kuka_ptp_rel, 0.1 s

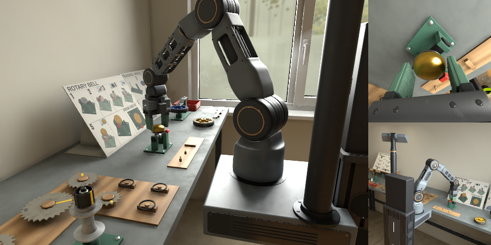R joints 27 21 110 1 48 -171, 449 -196 921, 1 0 -100, -61 -79 0, 58. Torso joints 462. Base. Camera 93 678 1206, 26 -92 -28, -96 -27 -2

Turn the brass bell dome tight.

PTP_REL {A1 -0.02, A2 0.04, A3 -0.05, A4 -0.08, A5 0.12, A6 0.03}
GRIP(47.7)
